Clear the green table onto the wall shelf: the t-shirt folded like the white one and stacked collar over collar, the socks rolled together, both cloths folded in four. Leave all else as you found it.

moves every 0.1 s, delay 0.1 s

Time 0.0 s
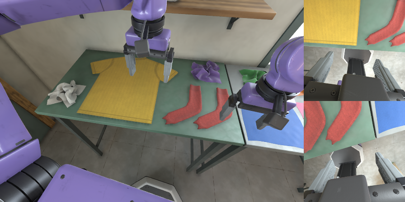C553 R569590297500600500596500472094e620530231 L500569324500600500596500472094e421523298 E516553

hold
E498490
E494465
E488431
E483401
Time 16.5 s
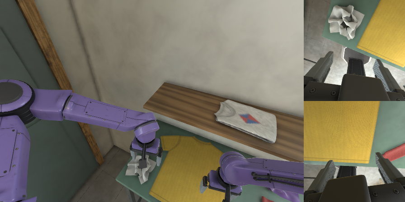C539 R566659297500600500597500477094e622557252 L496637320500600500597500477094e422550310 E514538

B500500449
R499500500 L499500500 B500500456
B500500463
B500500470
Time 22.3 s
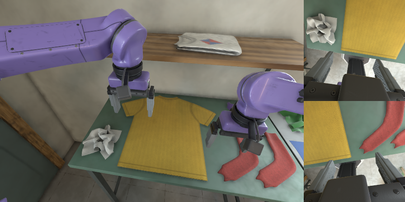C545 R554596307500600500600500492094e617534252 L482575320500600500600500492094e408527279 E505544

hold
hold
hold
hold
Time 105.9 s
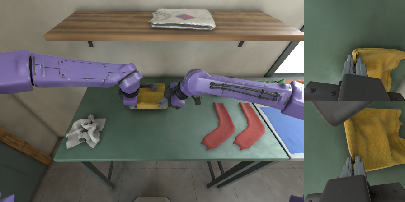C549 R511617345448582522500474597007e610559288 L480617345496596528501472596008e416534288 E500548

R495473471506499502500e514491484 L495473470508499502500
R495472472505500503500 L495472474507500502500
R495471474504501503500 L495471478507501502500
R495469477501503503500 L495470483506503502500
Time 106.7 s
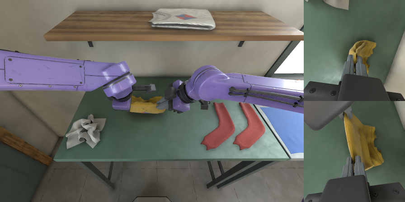C548 R508598330444578530508470595007e615550279 L477598332495591541508459591008e408524273 E500548

R493464482495508504500e499485492 L494464492504508502500
R492464483495508503500e498485493 L494464493504508502500
R492465483495509503500 L494465494504508502500
R492466484496509504500 L494467495504509502500
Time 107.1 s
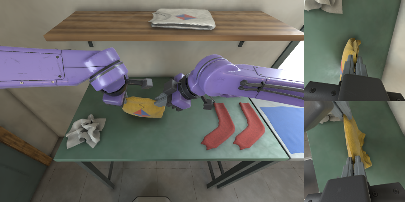C548 R506586325444577530518475595007e615545277 L475587330497589545516456588008e404522266 E500548

R492468484496509504500 L495468496504509502500
R492470484496510504500 L496470497503510502500
R491472484495511505500 L496472498502511501500e485507493
R491474484495513505500 L496474498502512501500e484509495
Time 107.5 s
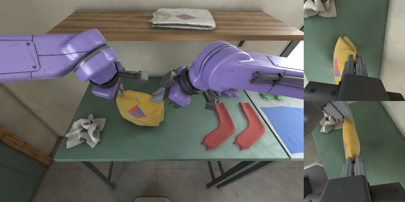C548 R504577320444576533529481594007e613539274 L474577329500587549526453584008e401522262 E500548

R491476484496513505500 L496475499502513501500
R490477484496513505500 L496477499502513501500e485510497
R490477484496513506500 L497477498502513501500e486512499
R490477485496514506500 L497478498502513501500
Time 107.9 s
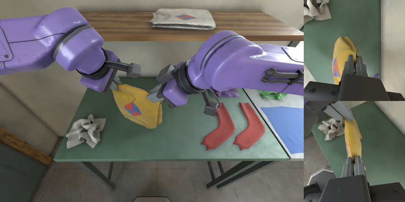C548 R501569315445575537543487589007e611533270 L473570329506586550538452579008e396526261 E500548

R490478486496514506500 L497478499501513501500
R490478486495514505500 L497478500501513501500
R489479486495513505500e489482490 L497478499501513501500
R489478487496513505500e488482490 L498478499502513500500
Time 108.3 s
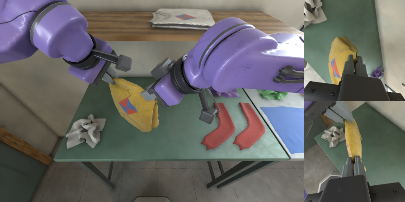C548 R498563311446574541555493583007e609529267 L472564328512586550548451573008e393527260 E500548

R489478488496513506500 L498478500502513500500
R489477489496514506500 L498478500502513501500
R489477489496514506500e487485490 L498477500502513501500
R489477490497514506500e487488495 L499476500501513501500
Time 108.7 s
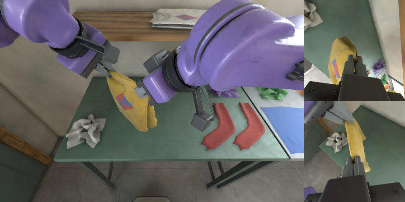C549 R495557308448572546566500575007e605523264 L471557328518585549558450565008e391529259 E500548

R488477490497513506500e487491500 L499477500501513501500
R488477491497513506500e486491501 L499477501501513501500
R488477492497513506500e485489498 L499477501501513501500
R487476492497513507500e484489497 L499477501501513500500
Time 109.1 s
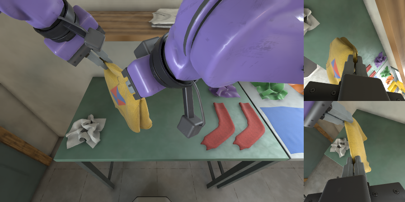C549 R491550305451571550576507564007e601519262 L471550328524585547567450555008e391529258 E500548

R487477492498513507500e483490498 L499477501501512500500
R489479493498512506500e484491500 L499479501501511500500
R490482495498511505500e485493501 L499482502501510501500
R492485496498509504500e487494501 L500485501501508501500
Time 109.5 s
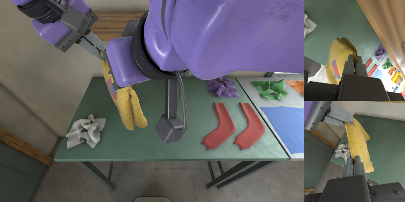C548 R487542302454569556584514552007e595516262 L470543329530584544574450545008e392528258 E500548

R493488497498507503500e489496502 L500488501501507501500
R496492498499505502500
hold
hold
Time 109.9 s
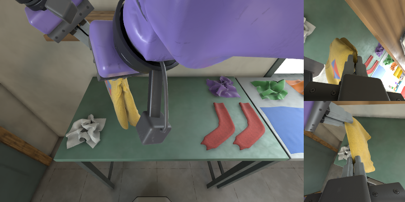C548 R485539301456569557587517546007e592515262 L470540329532584543577450540008e392528259 E500548

hold
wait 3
R500499500 L500499500
R500496500e500497501 L500496500e500497501
R500491500e500492501 L500491500e500492501
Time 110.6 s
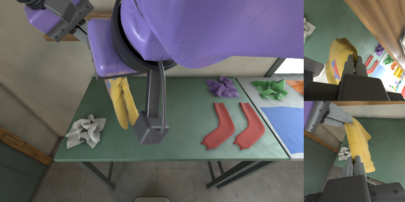C548 R485539301456569558587517546007e592514262 L470539329532584543577450540008e392528259 E500548

R500485500e500485501 L500485500e500485501
R500479499e501479500 L500479500e500479500
R500473499e500474499 L500473500e500474500
R500467499e500471499 L500468500e502470500
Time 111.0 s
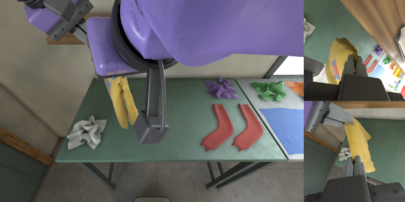C549 R485539301456569558587518546007e592513262 L470539329532584543577450540008e392527259 E500548

R500465500e500470499 L500465500e502469500
R500467500e500470499 L500467500e501469500
R501469500e500470499 L501469500e501470500
R501470500e501471499 L500470500e500471500
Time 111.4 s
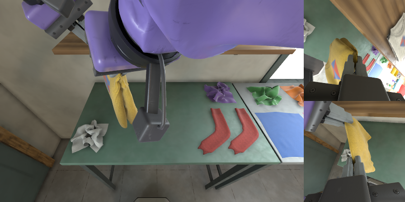C548 R485537301456569557587518546007e592514262 L470538329532584543577450540008e393527259 E500548

R501470500e501471499 L500470500e500471500
R500471500e500471500 L500471500e500471500
R500471500e500471500 L500471500e500471500
R500472500e500471500 L500472500e500471500
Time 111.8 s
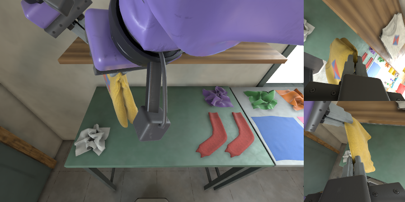C548 R485537302456569558587517546007e592513262 L470538329532584543577450540008e393526259 E500548

R500471500e500471500 L500471500e500471500
R500471499e501471500 L500472500e500471500
R500470499e500471500 L500471500e500471500
R500472499e501471500 L500472500e499472500
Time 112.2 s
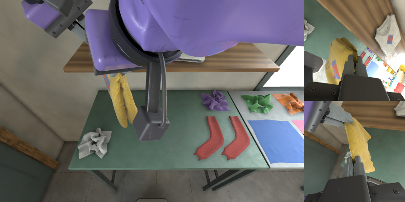C548 R485537302456569558587517546007e592514262 L470538329532584543577450540008e393527259 E500548

R500471500e501471500 L500471500e500471500
R500471500e501471499 L500471500e500471500
R500471500e501471499 L500471500e500471500
R501470500e500471499 L500470500e500471500
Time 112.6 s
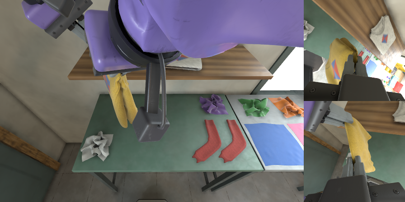C548 R485537301456569558587518546007e592513262 L470538329532584543577450540008e393526259 E500548

R501472500e501471500 L500471500e500471500
R500471500e501471500 L500471500e500471500
R500472500e500471500 L500472500e500471500
R500471500e500471500 L500471500e500471500
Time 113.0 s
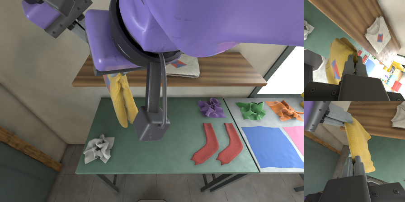C548 R485537302456569558587518546007e592513262 L470538329532584543577450540008e393526259 E500548

R500473499e501471500 L500473500e499472500
R500476499e501472501 L500476500e498473500
R500482499e501477501 L501482500e497479500
R500488500e501485500 L500489500e498486500
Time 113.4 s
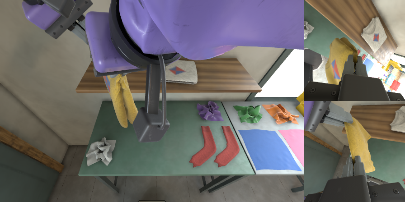C548 R485538301456569558587518546007e592514262 L470538329532584543577450540008e393527259 E500548

hold
hold
hold
hold
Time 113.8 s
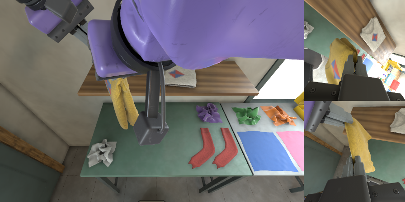C549 R485539302456569558587518546007e592515262 L470540329532584543577450540008e392528259 E500548

hold
hold
B503500493
B511500479
R501500501 L502500501 B520499461
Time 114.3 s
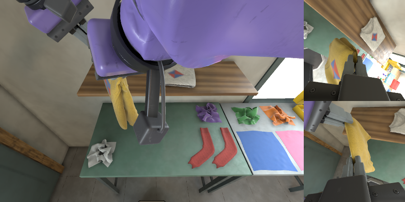C548 R485539302456569558587517546007e592515264 L470539329532584543577450540008e393528260 E500548

R503501505 L503501505 B527499445
L504502507 B531498436
B534498431
L503500500500501500500 B534498432
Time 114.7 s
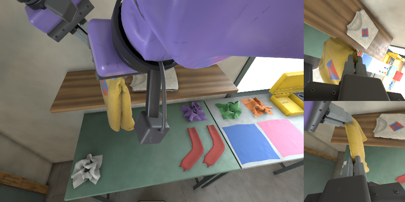C549 R485539302456569557587518546007e592515262 L471540329532584543577450540008e393528258 E500548

B531498439
B525499450
L499498497 B517499466
B509500484
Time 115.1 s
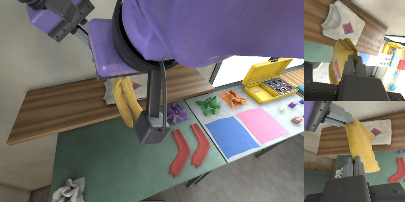C549 R485539301456569557587518546007e592515261 L471540329533585542577450540008e392528258 E500548

L497498496
R498498495
hold
hold
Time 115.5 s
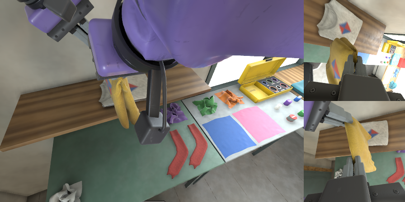C548 R485539302456569558587517546007e592515263 L471539329533584543577450540008e392528259 E500548

hold
hold
hold
hold
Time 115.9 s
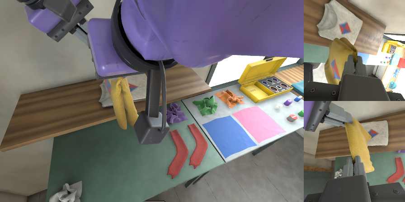C549 R485539301456569557587518546007e592515262 L470539329533584543577450540008e392528258 E500548

hold
hold
hold
hold
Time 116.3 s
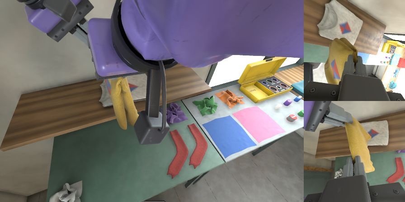C548 R485539301456569558587517546007e592515262 L471539329533584543577450540008e392528259 E500548

hold
hold
hold
hold
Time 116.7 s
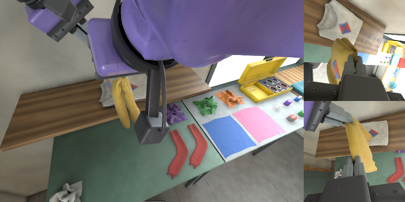C548 R485539301456569558587518546007e592515262 L471539329533584543577450540008e392528259 E500548

hold
hold
hold
hold
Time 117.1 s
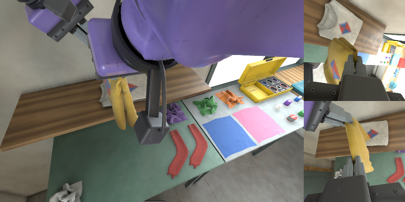C549 R485539301456569558587518546007e592515262 L471539329533584543577450540008e392528259 E500548

hold
hold
hold
hold
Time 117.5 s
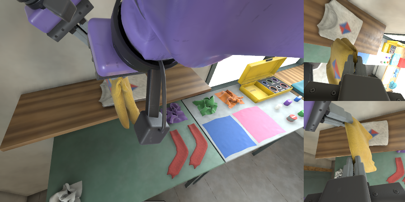C548 R485539301456569558587518546007e592515262 L471539329533584543577450540008e392528259 E500548

hold
hold
hold
hold
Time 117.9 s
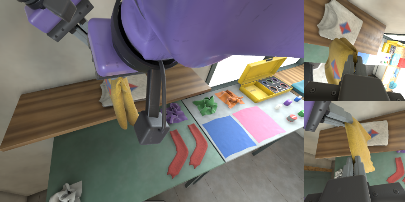C548 R485539301456569558587518546007e592515262 L471539329533584543577450540008e392528259 E500548

hold
hold
R496500502 L497499502
R492499504500501501500 L493499504
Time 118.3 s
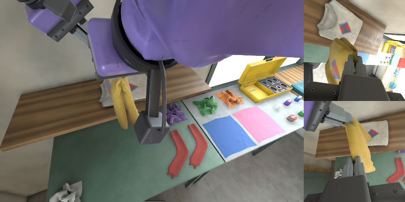C548 R485539301456569558587518546007e592515262 L471539329533584543577450540008e392528259 E500548

R486498507500502502500 L487499508500501499500
R481498510500503503500 L482499511
R477498512500503503500 L479498514
R476498514500504503500 L478498515501501499500
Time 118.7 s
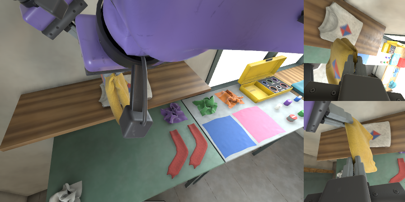C548 R480538304455568558588520544007e587513263 L466539332534584542577449539008e391529259 E500548

R476498514500504503500e476496508 L478498516501502499500
R476498514500504503500e476497508 L479498516
R476498514500503503500 L479498517
R476498515500503503500 L480499517500501499500
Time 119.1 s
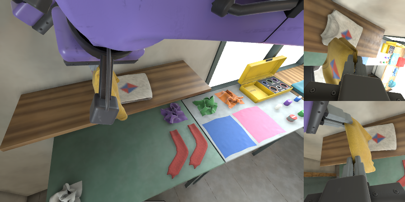C548 R472538309456567560589522540007e579512266 L459538337535583542577448537008e389531259 E500548

R477499515500503504500 L480500517
R477499516500504504500 L480500517501502499500
R478499516500504504500 L480500517501502499500
R478499516500504503500 L480499518
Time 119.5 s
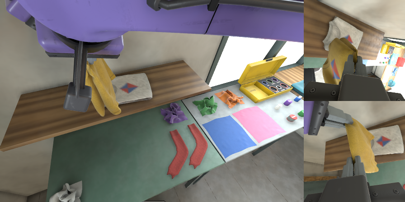C548 R465537314456566561589525537006e572511267 L453538342537583542577447536008e388533260 E500548

R478500516500503503500 L481499518501501499500
R478500517500503503500 L482500518501501499500
R478500517500503504500e478504508 L482500519501501498500
R479500517500504504500 L483500519
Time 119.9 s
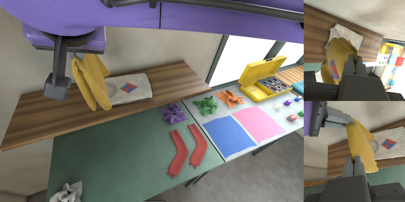C548 R458537319456564563590528534006e564511268 L447538348539582542577446535008e388534262 E500548

R479500517500504505500 L483501519501502498500
R479501518500505505500 L483501519
R480502518500505505500 L483502520501502498500
R480502518500505505500 L484502520
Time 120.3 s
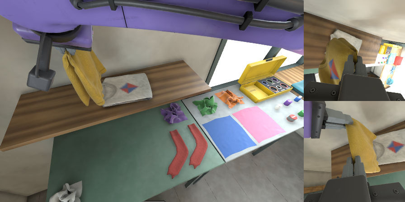C548 R451538324456563564590533529006e557513270 L442538354541581541576444533008e389535264 E500548

R480502519500505505500 L484503521501502498500
R480503519500505505500 L485503521
R481504519500505505500e478509507 L485504521501502498500
R481504518500504505500 L485504520
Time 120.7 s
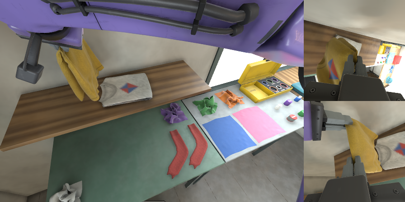C548 R445539330457561566590537525006e549515271 L437539360544580541576443531008e391535267 E500548

R484503516500504504500 L487504518
R488502514501503503500 L490503514501501499500
R493501509 L494502509
hold
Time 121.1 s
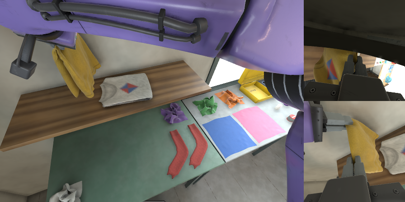C549 R441540335457559568589540522006e544517273 L433541365545579541575442530008e392536270 E500548

hold
R500499499500500501500 L501499500500500500500
hold
hold
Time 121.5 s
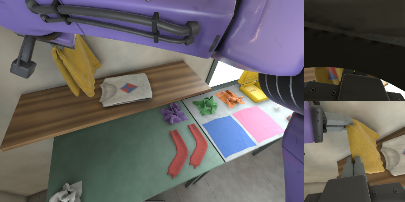C548 R440540335457559568589541522006e544518273 L433541365545579541575441530008e392536270 E500548

hold
hold
L500500500
hold
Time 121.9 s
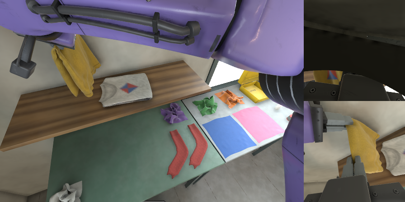C549 R440540335456559568589541522006e544518273 L433541365545579541575441530008e392536270 E500548

hold
hold
hold
hold
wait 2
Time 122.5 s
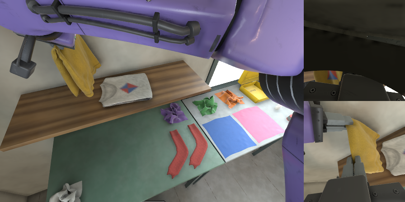C548 R440540335456559568589541522006e544518273 L433541365545579541575441530008e392536270 E500548

hold
R501504499 L501504499
R502509499 L502508499
R504514499 L503514499500501501500
R505518499 L505519499
R508520499 L507521500499501502500
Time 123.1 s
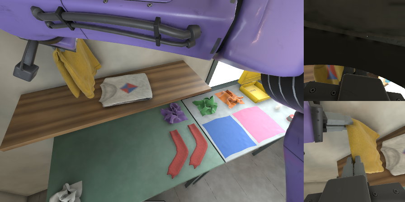C548 R440542335456559568589541522006e544517273 L433543365545579541575442530008e391537270 E500548

R510522499 L510522500
R513520500e514498503 L513519501499500502500
R517518502 L516517502499500503500
R520515503 L520515504499501504500
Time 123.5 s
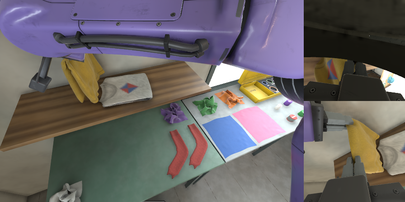C548 R444549335456559568589541522006e549516273 L436550365544581539577444530008e390539270 E500548

R523513505 L523514505499501504500
R525512505499500500500 L526513506499501504500
R527512506 L526512506500501504500
R526513506 L525512506500500504500
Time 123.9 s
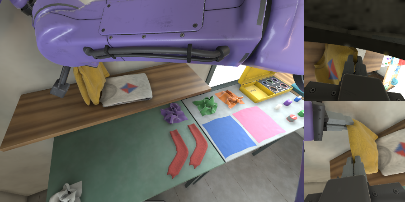C549 R449553336456559568589541522006e553515274 L442554367541583538579447530008e392539272 E500548

R525513505e522501503 L525513506500501505500
R523514505 L524513505499501505500
R523514505 L523514505499501505500
R523514506 L523514505499501505500
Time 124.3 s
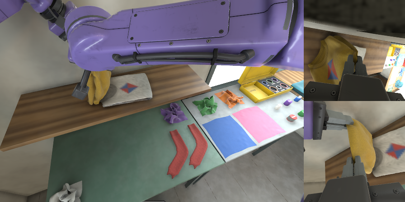C548 R458557338456559568589541522006e562515275 L451558369537585537582452530008e397537277 E500548

R523514505499500500500 L522515506499501505500
R523514505 L523515505499501505500
R523515505 L522515505499500505500
R523515505e519503503 L522514505500500505500
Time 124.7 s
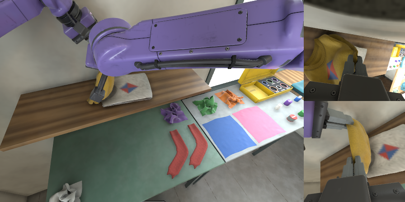C548 R465562340456559567589541522006e568515275 L458563370532588535585457530008e402536280 E500548

R522515505 L522515505500501505500
R522516504 L522515505499501505500
R521516505 L522516505499501505500
R521516505499500500500 L521516505499501506500
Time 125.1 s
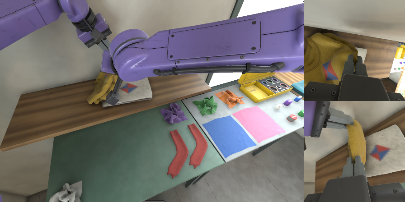C548 R471566342456560567589541522006e572516276 L463567372528589535587461530008e405536283 E500548

R521516505 L521516505500501506500
R521517504 L521517505499501506500
R521517504e516506503 L521517505499501505500
R520518504 L520518505499501505500
